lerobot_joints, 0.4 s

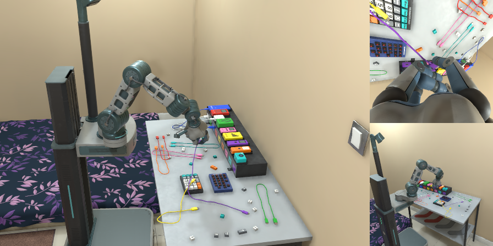R joints 78 -55 22 110 -42 41 -61, 491 -133 195, 19 47 -86, 31 80 51, 0, tips 0 21 128, 16 0 162, 0 -19 96, -13 0 161. Torso joints 587. Base. Camera 322 -1707 1115, 6 89 -46, 100 -6 2
{"j1.pos": 77.6, "j2.pos": -54.6, "j3.pos": 21.6, "j4.pos": 109.5, "j5.pos": -42.0, "j6.pos": 41.0, "j7.pos": -61.2, "grip.pos": 0, "thumb_x.pos": 0.0, "thumb_y.pos": 21.1, "thumb_z.pos": 128.4, "index_x.pos": 16.3, "index_y.pos": 0.0, "index_z.pos": 162.1, "middle_x.pos": 0.0, "middle_y.pos": -18.8, "middle_z.pos": 95.8, "ring_x.pos": -13.4, "ring_y.pos": 0.0, "ring_z.pos": 160.5, "t1.pos": 587.3, "forward.pos": 0.0, "left.pos": 0.0, "turn_left.pos": 0.0}

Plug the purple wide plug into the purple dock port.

{"j1.pos": 81.2, "j2.pos": -49.9, "j3.pos": 18.6, "j4.pos": 103.6, "j5.pos": -49.3, "j6.pos": 40.4, "j7.pos": -44.4, "grip.pos": 0, "thumb_x.pos": 0.0, "thumb_y.pos": 27.4, "thumb_z.pos": 121.6, "index_x.pos": 0.5, "index_y.pos": 0.0, "index_z.pos": 155.0, "middle_x.pos": 0.0, "middle_y.pos": -23.3, "middle_z.pos": 98.0, "ring_x.pos": 2.2, "ring_y.pos": 0.0, "ring_z.pos": 153.0, "t1.pos": 587.9, "forward.pos": 0.0, "left.pos": 0.0, "turn_left.pos": 0.0}
